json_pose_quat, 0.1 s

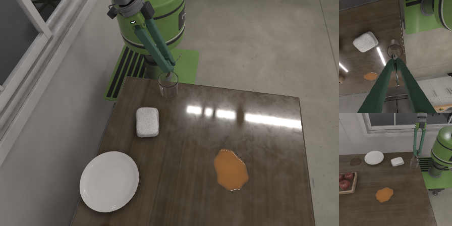R 215 -417 178, 39 -2 -92, 7 100 0, 3. Camera 345 -920 742, -13 48 -87, 98 19 -5
{"arm": {"position": [0.215, -0.417, 0.178], "rotation": [0.199, 0.032, 0.979, -0.006], "gripper": 0.003}}

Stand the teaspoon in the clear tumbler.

{"arm": {"position": [0.212, -0.415, 0.174], "rotation": [0.200, 0.031, 0.979, -0.006], "gripper": 0.000}}
